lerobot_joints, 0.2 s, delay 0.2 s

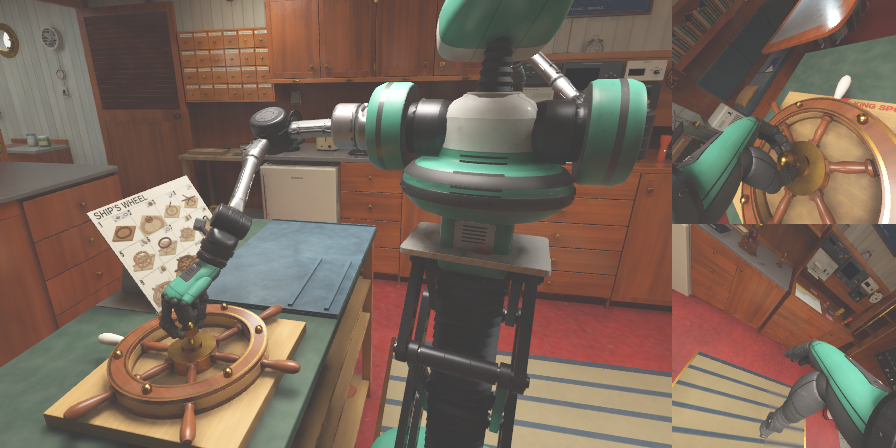R joints 91 0 -46 61 36 -101 40, 595 14 471, 0 0 -100, 100 0 0, 96, tips 15 -12 123, 21 106 124, 4 106 125, -13 107 122, -28 104 102. L joints 112 91 95 109 137 43 114, -399 481 111, -1 1 -100, 93 -36 -2, 22, tips 15 -28 124, 24 -65 125, 6 -65 125, -10 -43 56, -22 -41 51. Torso joints 373. Base. Camera -876 -69 558, 85 40 -34, 42 -91 -2
{"right_j1.pos": 91.2, "right_j2.pos": -0.1, "right_j3.pos": -46.3, "right_j4.pos": 61.3, "right_j5.pos": 36.1, "right_j6.pos": -101.4, "right_j7.pos": 40.4, "right_grip.pos": 100, "right_thumb_x.pos": 14.9, "right_thumb_y.pos": -12.0, "right_thumb_z.pos": 123.1, "right_index_x.pos": 21.1, "right_index_y.pos": 105.6, "right_index_z.pos": 124.2, "right_middle_x.pos": 3.9, "right_middle_y.pos": 106.3, "right_middle_z.pos": 125.3, "right_ring_x.pos": -12.6, "right_ring_y.pos": 106.7, "right_ring_z.pos": 121.6, "right_little_x.pos": -28.2, "right_little_y.pos": 104.4, "right_little_z.pos": 102.2, "left_j1.pos": 112.1, "left_j2.pos": 91.5, "left_j3.pos": 94.7, "left_j4.pos": 108.6, "left_j5.pos": 137.1, "left_j6.pos": 43.1, "left_j7.pos": 114.2, "left_grip.pos": 23, "left_thumb_x.pos": 14.8, "left_thumb_y.pos": -27.9, "left_thumb_z.pos": 124.3, "left_index_x.pos": 23.6, "left_index_y.pos": -65.1, "left_index_z.pos": 125.4, "left_middle_x.pos": 6.0, "left_middle_y.pos": -65.3, "left_middle_z.pos": 125.2, "left_ring_x.pos": -10.2, "left_ring_y.pos": -42.9, "left_ring_z.pos": 56.0, "left_little_x.pos": -21.8, "left_little_y.pos": -41.5, "left_little_z.pos": 50.8, "t1.pos": 373.2, "forward.pos": 0.0, "left.pos": 0.0, "turn_left.pos": 0.0}

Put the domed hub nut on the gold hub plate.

{"right_j1.pos": 91.2, "right_j2.pos": -0.1, "right_j3.pos": -46.3, "right_j4.pos": 61.3, "right_j5.pos": 36.1, "right_j6.pos": -101.3, "right_j7.pos": 40.4, "right_grip.pos": 100, "right_thumb_x.pos": 14.9, "right_thumb_y.pos": -12.0, "right_thumb_z.pos": 123.1, "right_index_x.pos": 21.1, "right_index_y.pos": 105.6, "right_index_z.pos": 124.3, "right_middle_x.pos": 3.9, "right_middle_y.pos": 106.3, "right_middle_z.pos": 125.3, "right_ring_x.pos": -12.6, "right_ring_y.pos": 106.7, "right_ring_z.pos": 121.6, "right_little_x.pos": -28.2, "right_little_y.pos": 104.3, "right_little_z.pos": 102.2, "left_j1.pos": 112.6, "left_j2.pos": 92.3, "left_j3.pos": 95.2, "left_j4.pos": 107.2, "left_j5.pos": 136.7, "left_j6.pos": 42.1, "left_j7.pos": 114.3, "left_grip.pos": 8, "left_thumb_x.pos": 16.0, "left_thumb_y.pos": -47.4, "left_thumb_z.pos": 118.3, "left_index_x.pos": 22.1, "left_index_y.pos": -55.0, "left_index_z.pos": 122.4, "left_middle_x.pos": 5.8, "left_middle_y.pos": -56.2, "left_middle_z.pos": 121.9, "left_ring_x.pos": -10.4, "left_ring_y.pos": -43.2, "left_ring_z.pos": 55.9, "left_little_x.pos": -21.4, "left_little_y.pos": -41.5, "left_little_z.pos": 50.7, "t1.pos": 373.2, "forward.pos": 0.0, "left.pos": 0.0, "turn_left.pos": 0.0}
